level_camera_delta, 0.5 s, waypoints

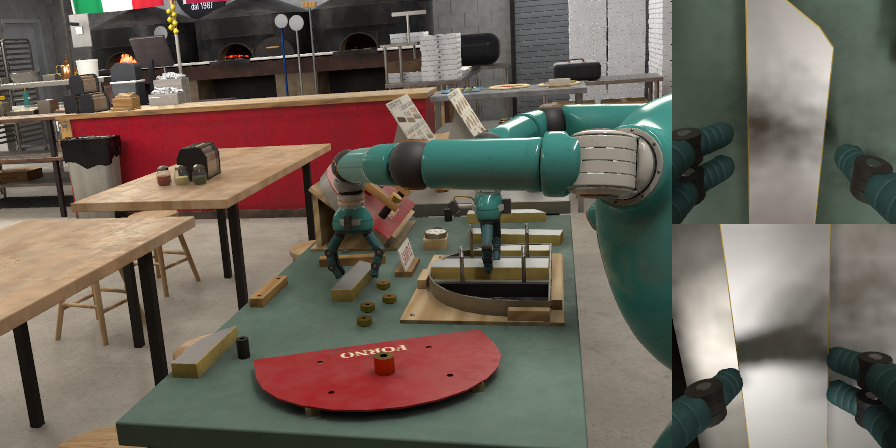R 285 472 1599, -1 100 -1, 26 1 97, 51, tips 0 -34 145, 12 34 146, -12 34 146. L 6 497 1688, 0 100 0, 95 0 -32, 63, tips 0 41 146, 12 -39 147, -12 -39 147. Base. Camera 522, -2 22 97, 100 8 0

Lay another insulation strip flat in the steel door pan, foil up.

R500501501501500500485t500503499i500497500m500497500 L499499500500499500491t500495500i500505500m500505500 B500500500
